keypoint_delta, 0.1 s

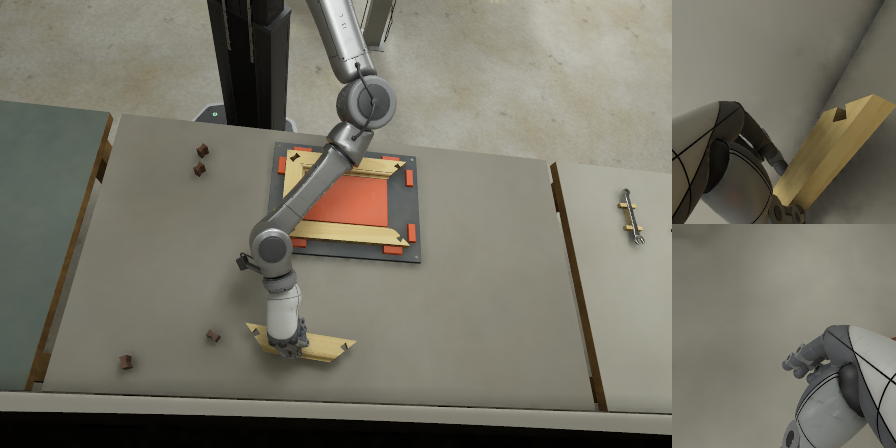R -508 398 481, 54 -17 -82, -84 -2 -55, 104, tips 9 -10 133, 25 112 135, 7 113 135, -11 113 131. L 47 894 116, 47 85 -23, 14 19 97, 20, tips 14 -25 134, 16 -74 135, 7 -48 69, -11 -46 61. Base. Camera 955, 13 91 39, 99 -14 0

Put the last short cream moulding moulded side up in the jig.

R500500500500500501500500501i500500500m500500500r500500500 L509489513497498482499504511t502479495i503521494m500500499r500500499 B500500500
